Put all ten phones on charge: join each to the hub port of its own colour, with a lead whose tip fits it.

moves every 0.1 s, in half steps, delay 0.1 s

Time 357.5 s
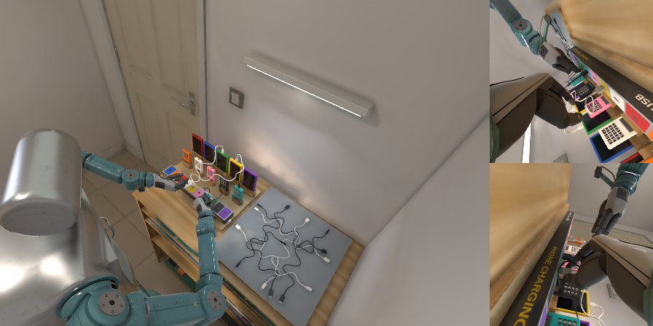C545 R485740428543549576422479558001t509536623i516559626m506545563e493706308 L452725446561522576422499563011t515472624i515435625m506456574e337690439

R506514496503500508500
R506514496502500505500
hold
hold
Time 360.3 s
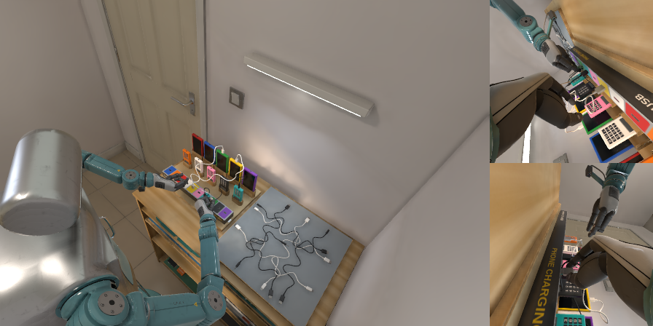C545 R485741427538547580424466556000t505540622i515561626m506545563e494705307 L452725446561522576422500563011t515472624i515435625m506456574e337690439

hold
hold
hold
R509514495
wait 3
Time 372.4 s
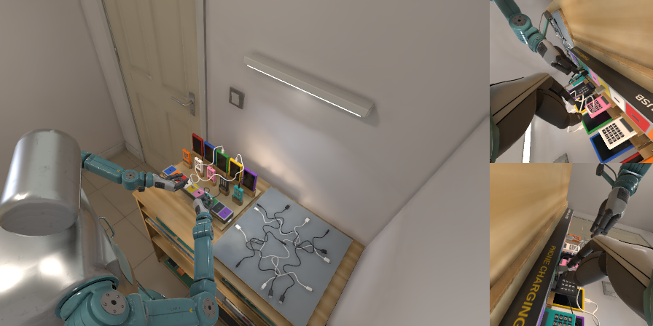C545 R485739426548544576423478560001t515538624i515565628m506544572e489711305 L452725446561522576422500563011t515472624i515435625m506456574e337690439

Ri502488496
R509530493i502486495
Ri503483495m500499500
Ri503482495
Ri503480494
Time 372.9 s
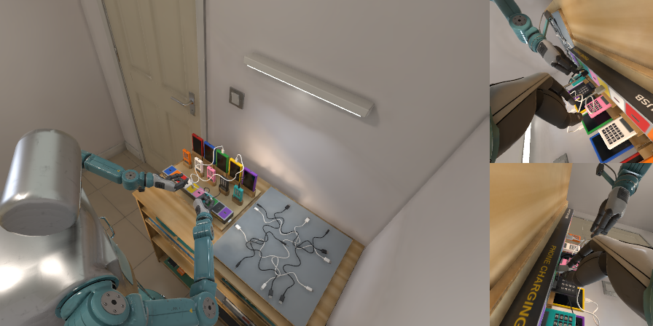C545 R485739426548544576423478561002t515538624i515565627m506544575e489711305 L452725446561522576422500563011t515472624i515435625m506456574e337690439

Ri504478494
Ri504477493
Ri504476492
R509528493t500496500i503480492
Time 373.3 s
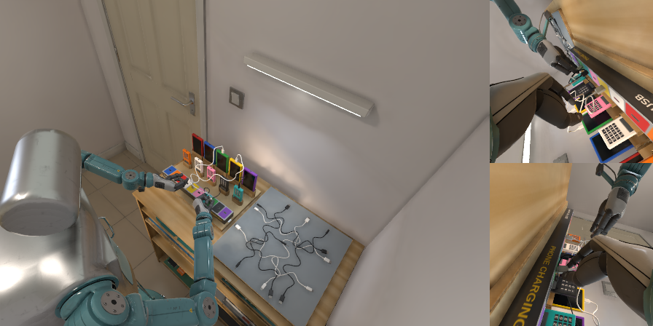C545 R485739427547544576423478560001t515538624i515563627m506543574e488711306 L452725446561522576422500563011t515472624i515435625m506456574e337690439

R506518496t500490500i503486493
R504508500i503488493
R505506498t500494500
R505506498i502492495
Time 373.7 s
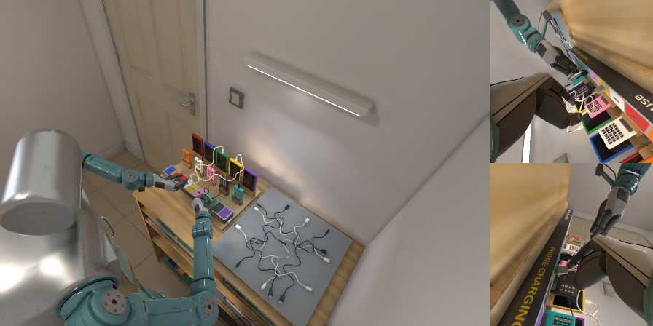C545 R484739427548545575424479561007t515530624i516560624m506543574e488711306 L452725446561522576422500563011t515472624i515435625m506456574e337690439

R505502498491500490500i501493497
R504496500484500482500i501495498
R502490501481502479500i501496499e501492513
R502488501482502480500i500498500e500494515
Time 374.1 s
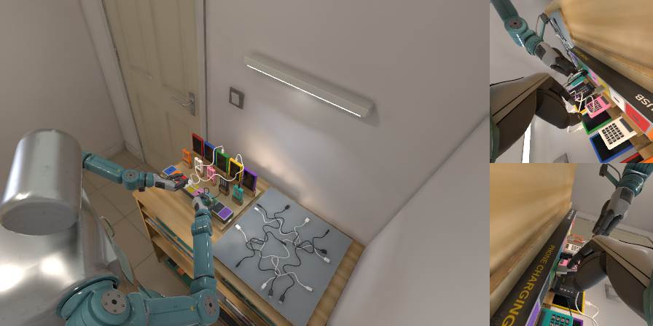C545 R485738427551547573423487562008t515528624i516559622m506543574e489710307 L452725446561522576422499563011t515472624i515435625m506456574e337690439

R502492501490500487500i500500501e501494509
Ri499502502
Ri499503502
Ri499505502
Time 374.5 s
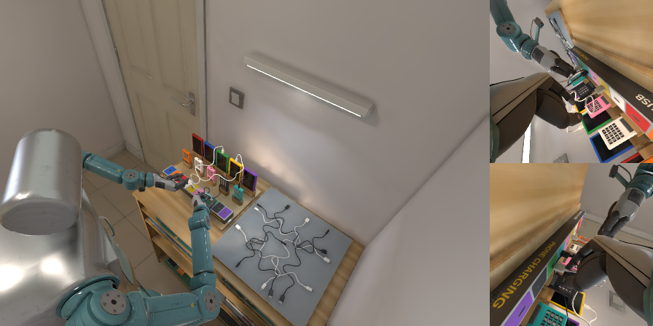C545 R486736427555547569422500563008t515528624i516559623m506543574e489709309 L452725446561522576422499563011t515472624i515435625m506456574e337690439

Ri499505501
Ri499504501
hold
Ri500502500
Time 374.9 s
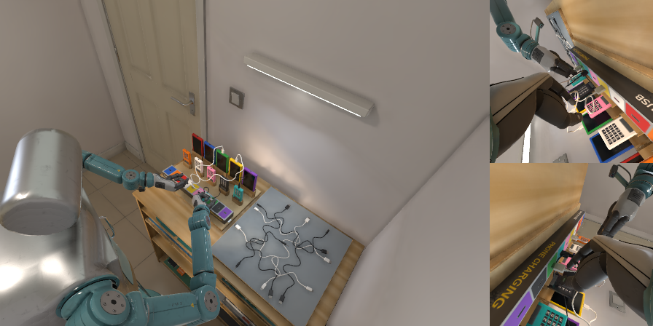C545 R485736427555547569422500563011t515528624i515565625m506543574e489709309 L452725446561522576422499563011t515472624i515435625m506456574e337690439

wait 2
R498500499503500503500t501503500i500498500
R498502499506498507500t500505500i500496500
R500502500506498507500
R502502501503500503500t500504500i500496500
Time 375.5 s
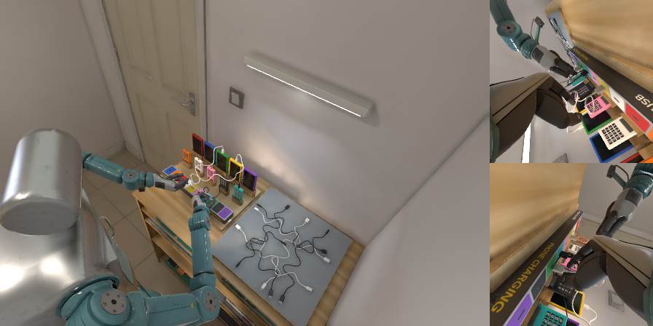C545 R485736427554547570422496562008t515530624i516563625m506543574e489709309 L452725446561522576422499563011t515472624i515435625m506456574e337690439

R500504500t500504500i500496500
R500506500501500503500i500496500
R501508498504500506500t500504500i500496500
R502510496506500507500t501506498i501493498
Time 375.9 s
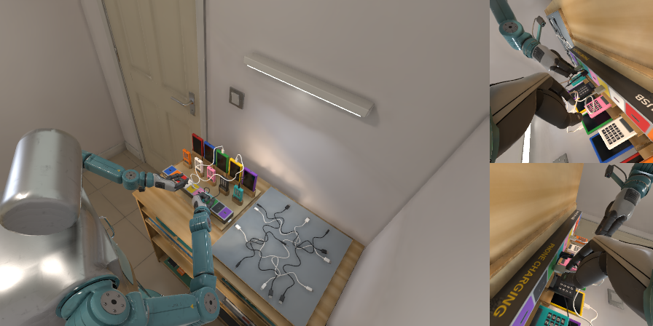C545 R485737427552547571422493562001t515535624i516559626m506543574e489709308 L452725446561522576422499563011t515472624i515435625m506456574e337690439

Rt503519493i504480492m500500497
R503508497t504530486i506469484
Rt505533484i506466481m500500497
Rm500500497
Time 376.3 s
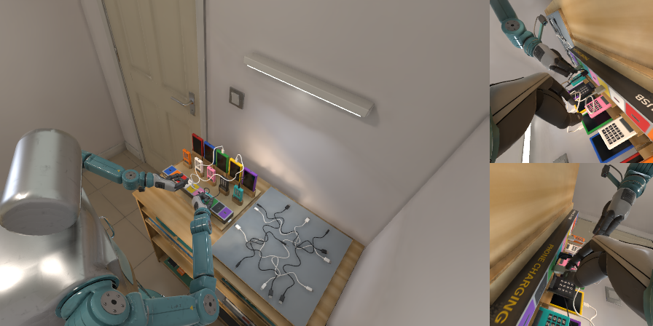C545 R485737427551546573422489562000t513542622i517555625m506543571e489710307 L452725446561522576422499563011t515472624i515435625m506456574e337690439

Rt506526486i505470483m500500497
R506510496t506523489i505473486m500500497
R510510496499502502500t506519491i504476488m500500497
R513512495500502504500t506517493i504478490m500500497
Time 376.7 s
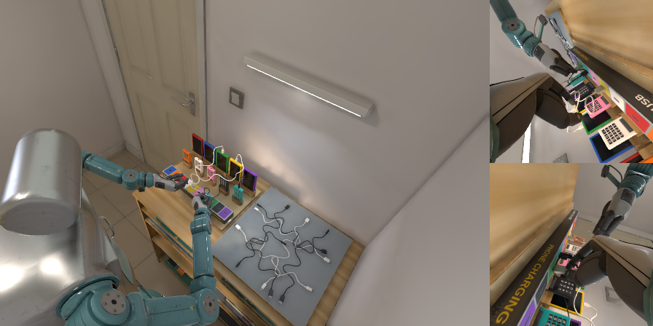C545 R485737427551546573422489562000t512543622i517555625m506544568e489710307 L452725446561522576422500563011t515472624i515435625m506456574e337690439

R513516495500500504500t505515494i503480491m500500497
R510518496499500502500t505513495i503482493m500500497
R508518497497502501500t504511496i502483493
Rt503510496i501483493m500501498
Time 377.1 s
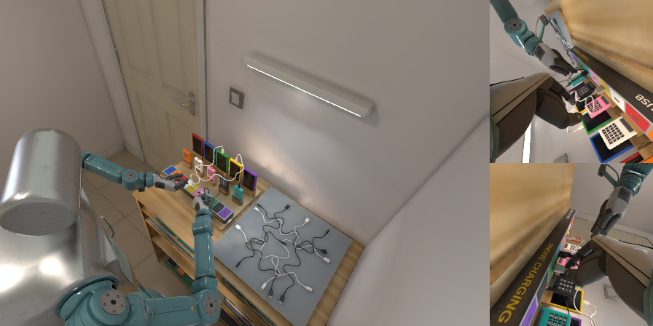C545 R485737427549545574422485561000t513543622i518556625m506544565e490709307 L452725446561522576422500563011t515472624i515435625m506456574e337690439

Rt505509497i503485494
hold
Rt504508497i502486495
R509518495497500501500
R509520493t504509497
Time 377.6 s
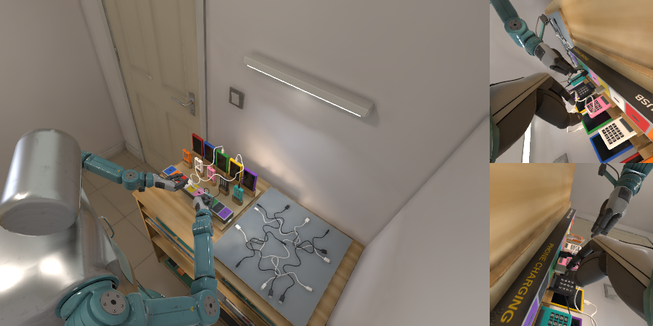C545 R486737427549546574422484561000t512542622i516556625m506545563e489709306 L452725446561522576422500563011t515472624i515435625m506456574e337690439

R510522491499502502500
R509524493498502504500
R509524493498502504500
Rt504507498
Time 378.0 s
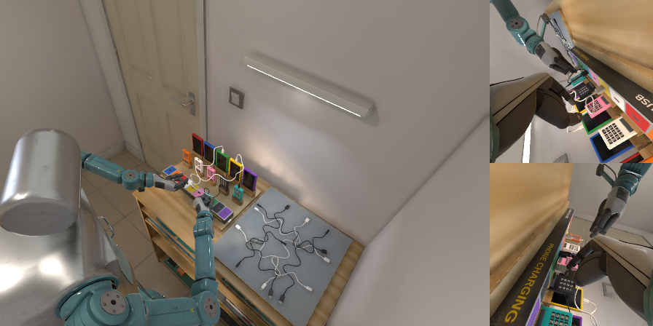C545 R486737426548544576423481560000t512543622i516557626m506545563e490709305 L452725446561522576422500563011t515472624i515435625m506456574e337690439

R509524495i502486495
Rt504506498i502487495
Rt504505498i502488496
hold
R506526496495502502500
R506528496t504506498i502486495
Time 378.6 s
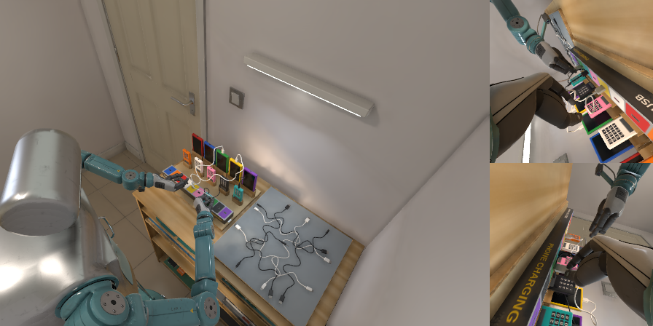C545 R486737426548544576423480560000t512543622i516558626m506545563e490710305 L452725446561522576422500563011t515472624i515435625m506456574e337690439

Rt504507498
R509528495t505508498i503485495
hold
hold
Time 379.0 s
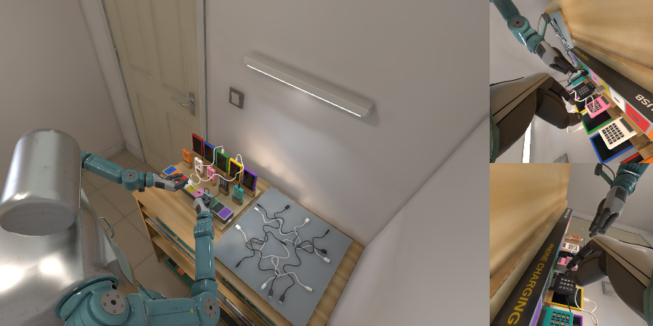C545 R486737426548544576423479560000t512543622i516558626m506545563e489710305 L452725446561522576422499563011t515472624i515435625m506456574e337690439

Rt504506498i502486495
Rt504503499i502489496
Rt504500500i502491498
R509530495t504499500i501492498m500500502
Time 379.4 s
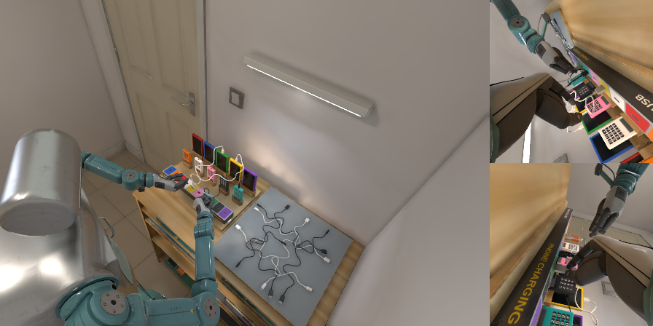C545 R486737426548544576423479560000t512543622i516558626m506545563e489710305 L452725446561522576422499563011t515472624i515435625m506456574e337690439

R509532495t504500500
Rm500500502
R508534492t503499501i501493498m500500502
Rm500499502
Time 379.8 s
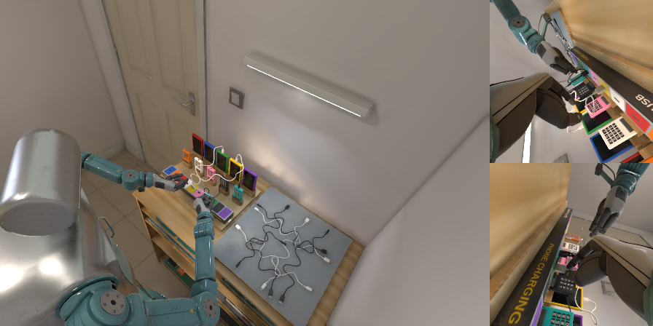C545 R486738426548544576423479560000t512543622i516559626m506545565e489710305 L452725446561522576422499563011t515472624i515435625m506456574e337690439

Rm500499502
Rt503498501m500500502
Rt503497501i501493498m500500502
Rm500500503
Lt500503500i500498500
